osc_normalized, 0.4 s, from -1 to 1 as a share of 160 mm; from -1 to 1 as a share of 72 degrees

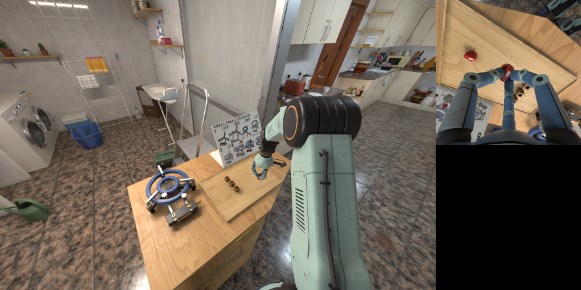R 444 -250 117, 0 0 -100, -18 98 0, 9, tips 0 -17 147, 8 7 144, -8 6 144. Base. Camera 49 174 713, 74 -33 -59, -41 -91 0

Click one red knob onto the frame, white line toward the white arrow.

[0.041, 0.663, 0.015, -0.002, 0.005, 0.007, 0.99, 0.000, 0.006, 0.000, -0.003, -0.006, 0.000, 0.006, -0.003, 0.000, 0.000, 0.000, 0.000]
